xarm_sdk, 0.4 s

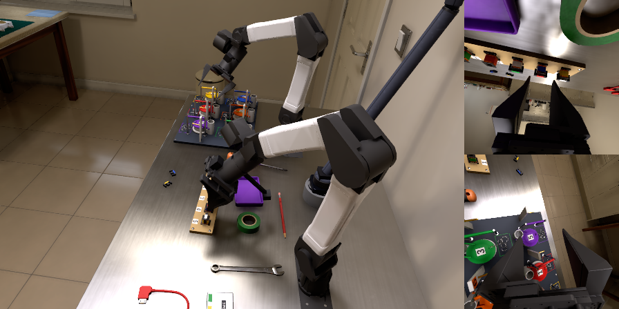R 370 -318 995, 55 46 -70, 82 -14 55, 75. L 311 104 871, 67 -3 -74, 4 100 0, 41. Camera 261 778 1511, 1 -81 -58, -100 -5 6
right.set_servo_cartesian([370.4, -318.4, 994.8, 141.6, -27.2, 100.1])
right.set_gripper_position(850)
left.set_servo_cartesian([310.5, 104.0, 871.0, -180.0, 42.2, 177.5])
left.set_gripper_position(465)

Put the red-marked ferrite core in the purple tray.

left.set_servo_cartesian([317.1, 104.9, 855.4, -180.6, 42.5, 176.1])
